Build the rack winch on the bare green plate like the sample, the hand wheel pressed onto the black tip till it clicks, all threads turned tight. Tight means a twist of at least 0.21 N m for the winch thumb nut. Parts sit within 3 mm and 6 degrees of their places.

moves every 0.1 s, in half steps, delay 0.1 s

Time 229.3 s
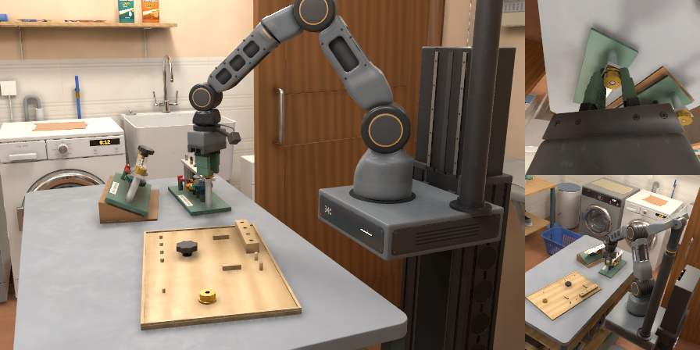C515 R466588588500600500432500426026e532488573

R500500500500608500500
R499500498500606500500
R499500498500606500500
R499498498498608501500
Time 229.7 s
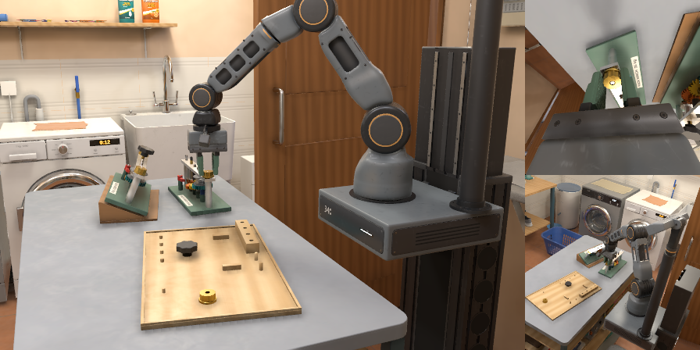C515 R466588588500600500400500498026e532488573

R499498498498608501500
R499498498500608500500
R499498498500608500500
R499498498498608501500
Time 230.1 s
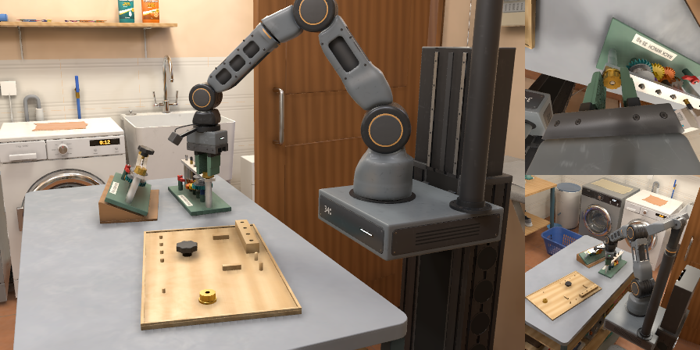C515 R466588588500600500439500579026e532488573

R500498500498606501500
R500498500500606500500
R500498500500608500500
R499498498500608500500
